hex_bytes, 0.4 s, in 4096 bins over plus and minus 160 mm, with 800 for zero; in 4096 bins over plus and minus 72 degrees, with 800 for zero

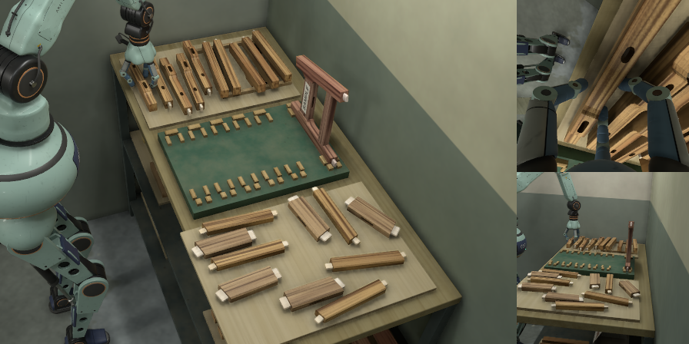R -279 1282 1608, 0 100 0, 92 0 39, 51, tips 0 -33 147, 29 17 147, -29 17 147. Base. Camera 1315, 5 72 69, 100 -7 0

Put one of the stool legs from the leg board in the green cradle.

800800800800800800D1C8008987FA7877B67F987B7B17FA800800800
